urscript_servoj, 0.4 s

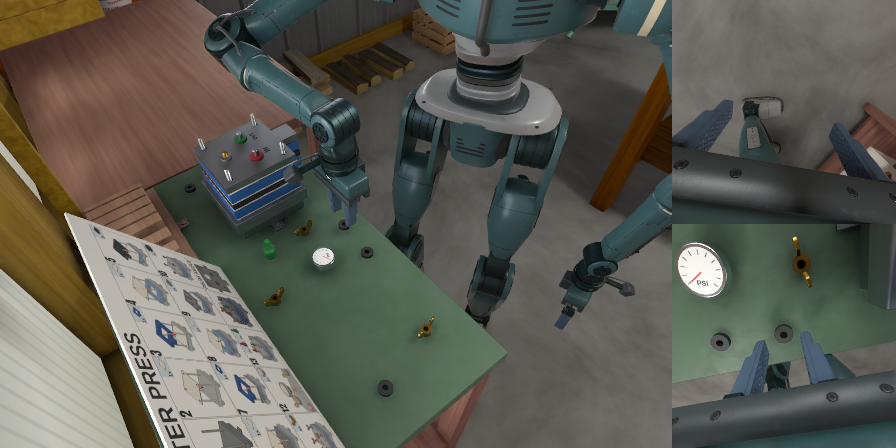R joints 55 46 -81 118 -119 87 98, 356 -160 900, 0 0 -100, -45 -89 0, 37. L joints 6 34 -93 50 -162 15 -25, 97 327 495, -1 -1 -100, 99 -17 -1, 110. Torso joints 488. Camera 853 134 1533, -55 -35 -75, -46 88 -7
servoj([0.9624, 0.7967, -1.4087, 2.0558, -2.0755, 1.5163, 1.7064]) # right
rq_move(169) # right
servoj([0.1109, 0.6018, -1.6311, 0.8674, -2.8225, 0.2664, -0.4293]) # left
rq_move(0) # left
set_torso([0.488])

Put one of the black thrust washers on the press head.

servoj([0.9261, 0.7826, -1.4304, 2.0092, -2.1196, 1.4715, 1.6895]) # right
